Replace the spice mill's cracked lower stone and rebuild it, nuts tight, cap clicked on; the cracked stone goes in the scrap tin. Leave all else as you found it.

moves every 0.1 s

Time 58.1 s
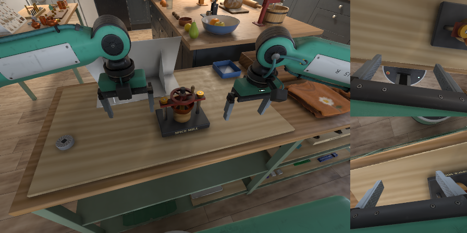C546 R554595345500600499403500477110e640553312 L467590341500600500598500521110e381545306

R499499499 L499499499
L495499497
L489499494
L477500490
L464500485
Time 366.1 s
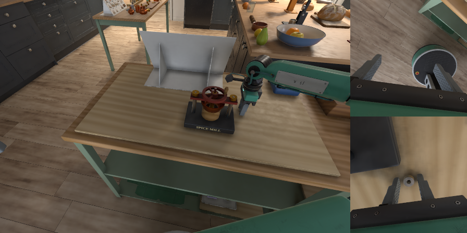C546 R574630386500600499518501598036e636562318 L377589305500600499598500521110e338556224

hold
hold
hold
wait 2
R501494499
R500487499
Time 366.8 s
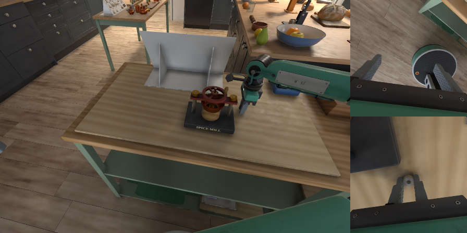C546 R574630386500600500518500598021e636562317 L377589305500600499598500521110e338556224

R499476499
R496467498
R492457497
R487452495
R482451494
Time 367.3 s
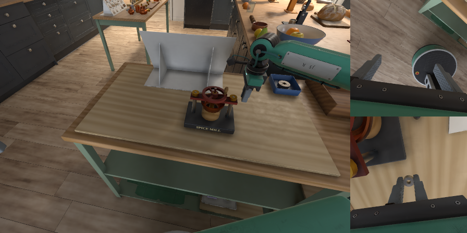C546 R570609385500600501518499598021e636557318 L377589305500600499598500521110e338556224

R477454492e489482511
R472457491
R468459490
R465463488
R463467487
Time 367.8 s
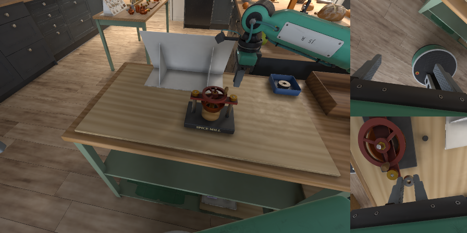C546 R554588380500600500518499598021e629549324 L377589305500600499598500521110e338556224

R462472487
R463477488
R467485489
R473492491e482492512
R483499494e489494507
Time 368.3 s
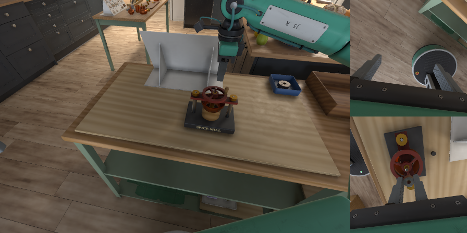C546 R538580375501600500518500598021e618543332 L377589305500600499598500521110e339556224

R492503497e494499504
R498503498
hold
hold
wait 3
R502500500
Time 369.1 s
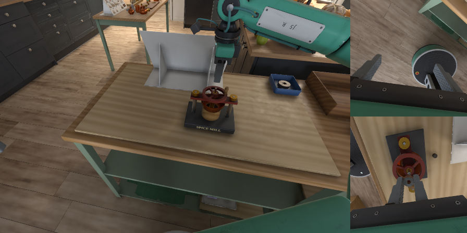C546 R535580374500600500518500598021e617543333 L377589305500600499598500521110e338556224

hold
hold
hold
R501504499
R501510499
R501516499
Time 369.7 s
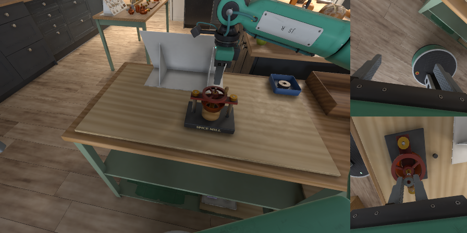C546 R536584374500600500518500598021e618544333 L377589305500600499598500521110e338556224

R501517500
R501516499
R501513499
R501511499
R501511499
